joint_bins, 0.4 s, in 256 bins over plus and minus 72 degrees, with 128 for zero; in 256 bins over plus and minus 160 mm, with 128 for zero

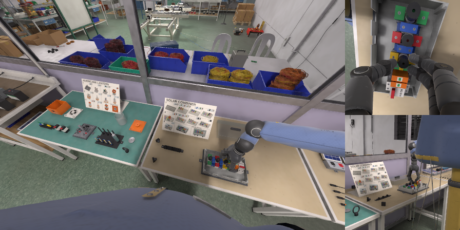R joints 74 56 -108 127 -70 -26 152, 480 -286 90, -1 0 -100, 99 11 -1, 24, tips 0 -24 176, 15 23 178, -15 23 178. Torso joints 845. Base. Camera 131 11 906, 62 16 -77, 24 -97 -1

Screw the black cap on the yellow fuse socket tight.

130 128 126 128 128 129 90 41 128 128 128 128 128 128 128 128 128 128 128 128 128
